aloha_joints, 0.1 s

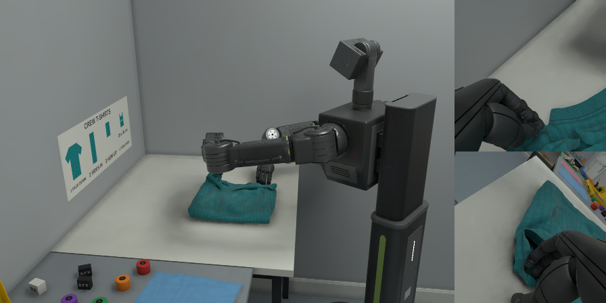R joints 67 29 -83 87 104 -68 -68, 456 -21 13, 0 1 -100, -46 89 1, 30, tips 12 18 105, 18 61 105, 3 60 106, -10 61 102, -23 63 92. L joints 80 40 -91 86 82 -43 1, 604 115 67, 2 -2 -100, -69 72 -3, 0, tips 10 -40 103, 19 -43 106, 2 -41 107, -11 -38 102, -23 -40 92. Torso joints 653. Base. Camera -613 1293 775, 66 -67 -34, -72 -70 -3
[1.393, 0.697, -1.588, 1.498, 1.430, -0.755, 0.013, 0.00, 0.010, -0.040, 0.103, 0.019, -0.043, 0.106, 0.002, -0.041, 0.107, -0.011, -0.038, 0.102, -0.023, -0.040, 0.092, 1.169, 0.502, -1.441, 1.518, 1.820, -1.186, -1.191, 0.38, 0.012, 0.018, 0.105, 0.018, 0.061, 0.105, 0.003, 0.060, 0.106, -0.010, 0.061, 0.102, -0.023, 0.063, 0.092, 0.653, 0.000, 0.000, 0.000]

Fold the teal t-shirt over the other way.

[1.393, 0.696, -1.588, 1.497, 1.431, -0.755, 0.011, 0.01, 0.018, -0.068, 0.086, 0.015, -0.022, 0.095, 0.005, -0.028, 0.100, -0.011, -0.039, 0.102, -0.023, -0.040, 0.092, 1.168, 0.496, -1.443, 1.522, 1.815, -1.182, -1.180, 0.28, 0.012, 0.023, 0.105, 0.018, 0.057, 0.105, 0.003, 0.054, 0.106, -0.010, 0.056, 0.102, -0.023, 0.058, 0.092, 0.653, 0.000, 0.000, 0.000]
